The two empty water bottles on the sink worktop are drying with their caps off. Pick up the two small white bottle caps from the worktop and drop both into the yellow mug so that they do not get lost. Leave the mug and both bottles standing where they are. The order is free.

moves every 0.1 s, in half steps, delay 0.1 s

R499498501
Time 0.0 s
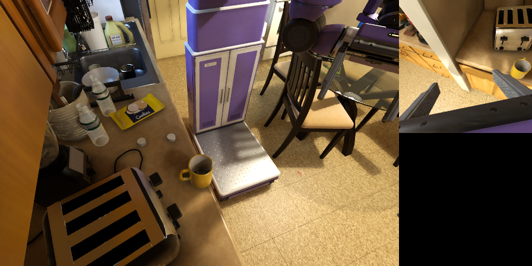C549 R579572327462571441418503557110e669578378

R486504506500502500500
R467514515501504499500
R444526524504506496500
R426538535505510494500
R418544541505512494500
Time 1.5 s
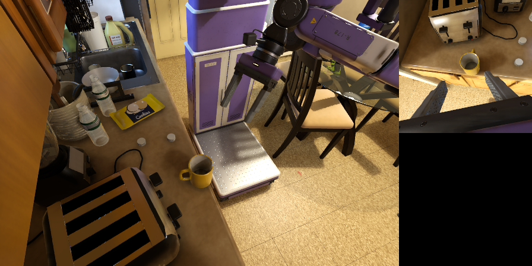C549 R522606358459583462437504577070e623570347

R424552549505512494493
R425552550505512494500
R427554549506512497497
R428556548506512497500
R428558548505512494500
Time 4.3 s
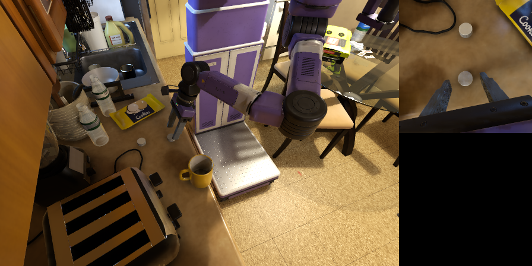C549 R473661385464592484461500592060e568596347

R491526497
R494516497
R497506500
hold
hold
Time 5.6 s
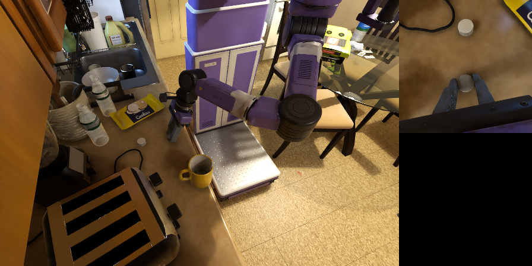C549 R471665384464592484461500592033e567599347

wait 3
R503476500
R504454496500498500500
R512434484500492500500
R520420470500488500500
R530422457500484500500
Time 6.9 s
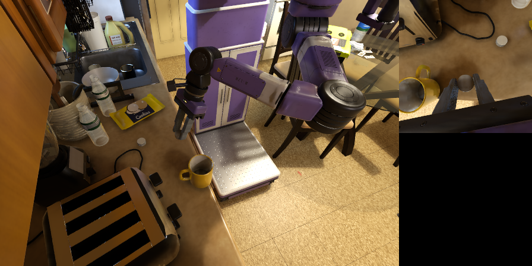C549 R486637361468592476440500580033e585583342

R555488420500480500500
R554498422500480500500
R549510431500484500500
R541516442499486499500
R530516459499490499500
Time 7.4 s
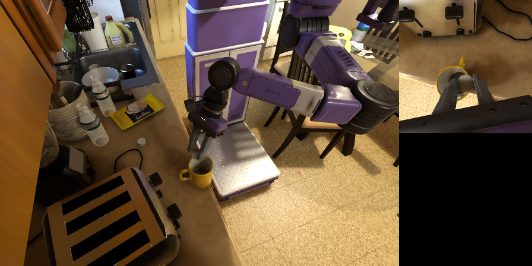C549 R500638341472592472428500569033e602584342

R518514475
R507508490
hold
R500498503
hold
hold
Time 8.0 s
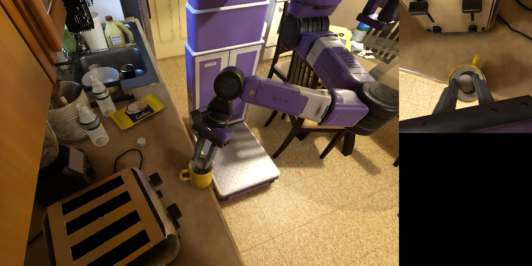C549 R503641338473592471427500568033e604585342

hold
hold
R497498503
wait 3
R501496501500500500528
hold
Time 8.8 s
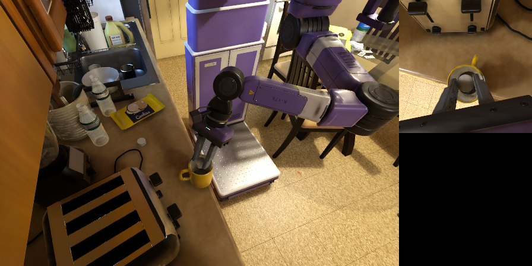C549 R502641338473592471427500568033e604585342

hold
hold
hold
hold
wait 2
R485488513500502500500
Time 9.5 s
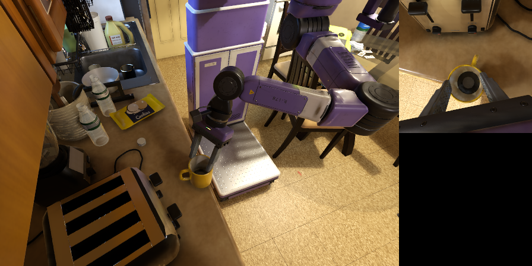C549 R502641338473592471427500568061e604585342

R467480529500506500500
R446478546499510501500
R431484559499516501500
R423490565499520501500
R421498566499520501500
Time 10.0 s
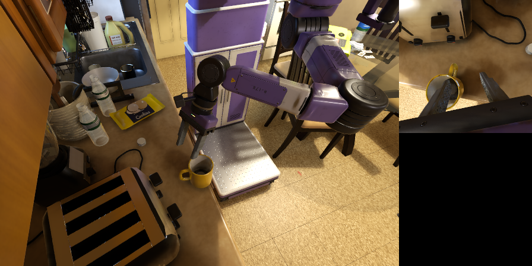C549 R487637351469592474435500576061e588583342

R421506566499518501500
R421510566499518501500
R423516565501520501500
R424522563501520501500
R424528560499520501500
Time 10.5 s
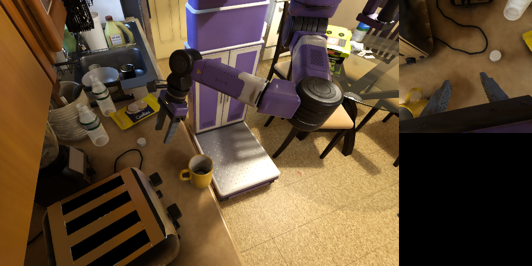C549 R465641369465591480451500587061e566584346

R425534556497518503500
R434540545500516503500
R446540534500514503500
R464534521500510503500
R479524511
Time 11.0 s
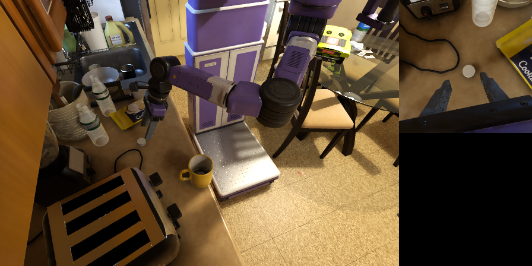C549 R448652380461591485463500593061e551590352

R492510503
hold
R501498501
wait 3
R503496500
hold
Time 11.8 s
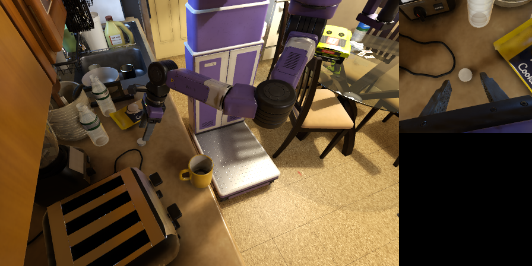C549 R447654380461591485464500593061e550591353

hold
hold
R493516499500502500490
R486534495
R483538495
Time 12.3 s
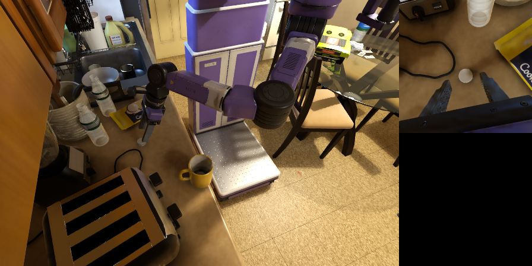C549 R445658379461591485464500593053e549594354

R483534495
R487530496
R494520497
R497506500
hold
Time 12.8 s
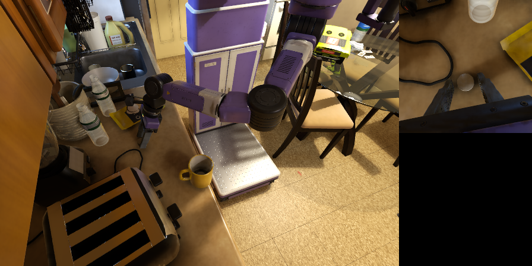C549 R442665378461591485464500593051e547597356

hold
R501496501500500500460
R501498501500500500460
R501498501499500501460
R501498501499500501490
R501498501500498500490
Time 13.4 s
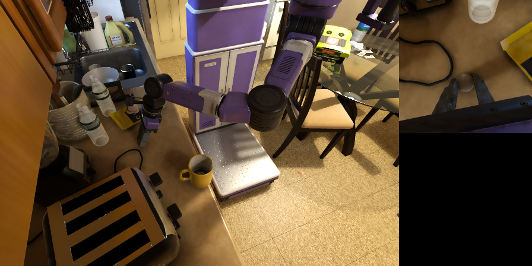C549 R442665378460590485465500594033e547598356

R501498501500498500490
hold
hold
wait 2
R503476500
R510450495
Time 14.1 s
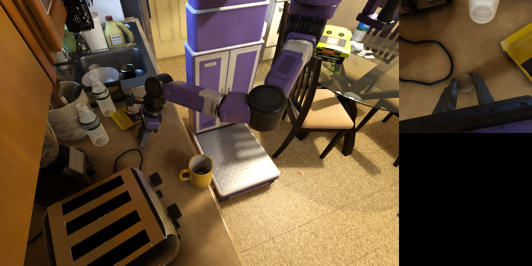C549 R442665378460591485464500593032e547597355

R525430485501496499500
R540422475500490497500
R554424466500484497500
R568434457501482499500
R576446451501482499500
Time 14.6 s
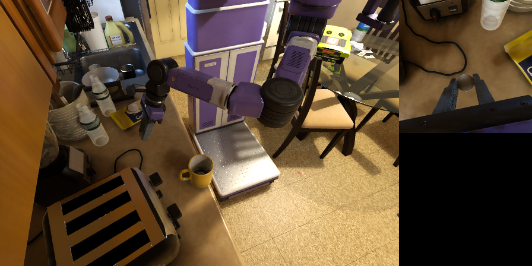C549 R452646371463591482456500590032e558586349

R579456448501482499500
R583468446500482497500
R585474445500482497500
R585482445501482499500e577498485
R587490445501482499500e579504489
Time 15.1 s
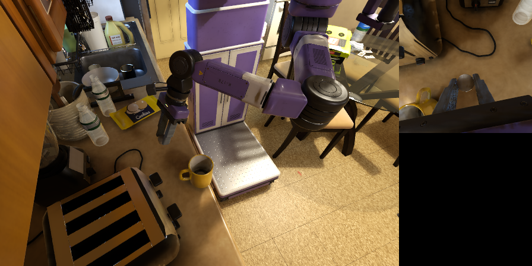C549 R474636356467591476441500581032e579582343

R587498445500482497500
R585502445499482499500
R576512451500484500500
R567516458501486499500
R547516470501490499500
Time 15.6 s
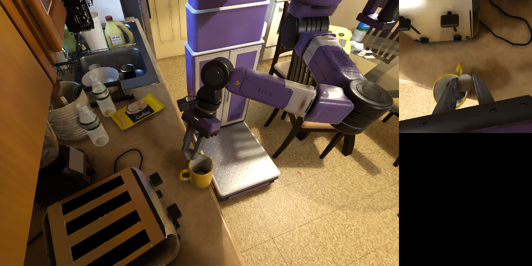C549 R497638341472592472429500570032e600584342

R529512484
R514506494
R504500498499500499500
hold
hold
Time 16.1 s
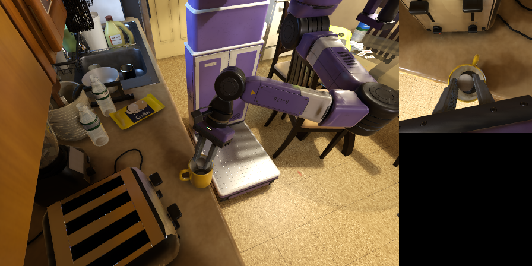C549 R503641337473592471426500568032e604585342

hold
hold
hold
R497498503
hold
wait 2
